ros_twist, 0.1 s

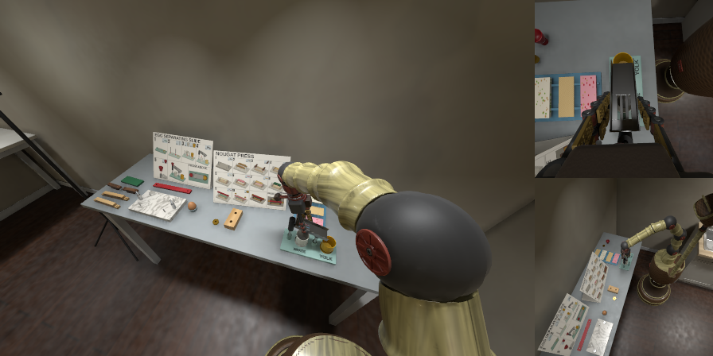R 507 135 156, -2 -33 -94, -100 8 0, 52. Camera 58 211 808, 73 15 -67, 20 -98 0

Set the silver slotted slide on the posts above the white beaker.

twist: {linear: {x: 0.004, y: 0.000, z: 0.007}, angular: {x: 0.00, y: 0.00, z: 0.00}}
gripper: {position: 0.064}
